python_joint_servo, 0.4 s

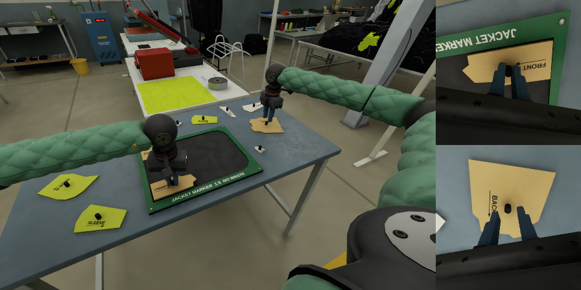R joints 67 77 -67 95 84 -90 -66, 717 -654 42, 0 0 -100, -99 11 0, 30. L joints 83 19 -90 117 -98 91 -110, 568 -119 32, 0 0 -100, 46 89 0, 12. Torso joints 585. Base. Camera 137 -48 528, 67 -38 -64, -49 -87 0
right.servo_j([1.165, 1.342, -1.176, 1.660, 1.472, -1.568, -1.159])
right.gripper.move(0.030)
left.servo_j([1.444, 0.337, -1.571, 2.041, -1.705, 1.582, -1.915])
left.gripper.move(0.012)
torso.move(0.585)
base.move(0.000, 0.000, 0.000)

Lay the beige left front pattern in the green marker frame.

right.servo_j([1.165, 1.340, -1.176, 1.659, 1.471, -1.569, -1.158])
left.servo_j([1.445, 0.341, -1.570, 2.042, -1.704, 1.582, -1.918])
left.gripper.move(0.000)
